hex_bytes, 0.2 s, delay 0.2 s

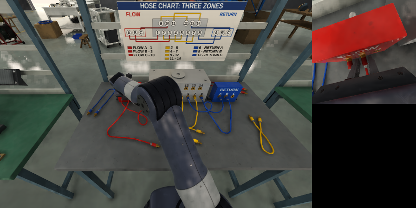R -174 527 609, 0 88 48, 100 -1 1, 25. Base. Head 0 44. Camera 585, 0 69 72, 100 0 0

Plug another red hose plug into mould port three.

7E98276C57C07FE864B45800800800800800
